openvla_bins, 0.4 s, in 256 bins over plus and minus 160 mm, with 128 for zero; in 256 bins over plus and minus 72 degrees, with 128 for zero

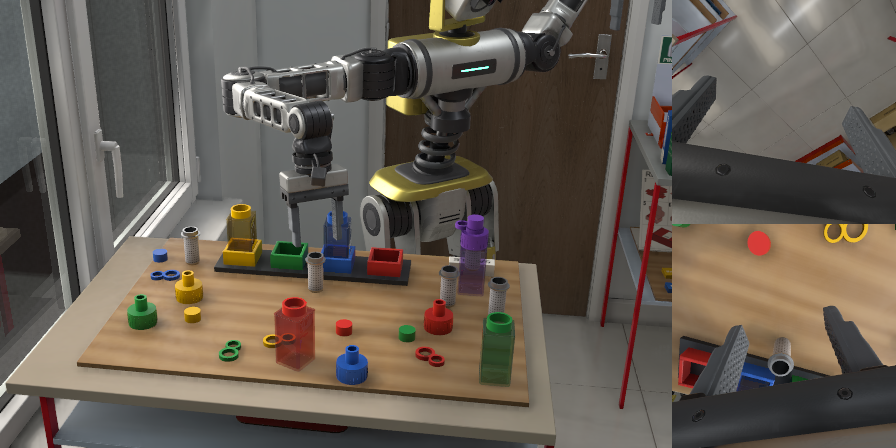R -34 21 1567, 5 95 32, -93 16 -33, 66. L 639 -431 1876, 0 91 42, 88 -20 43, 110. Base. Camera 847, 0 -91 -42

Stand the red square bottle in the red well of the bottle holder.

111 159 63 122 178 151 153 128 128 128 128 128 128 255 128 128 128
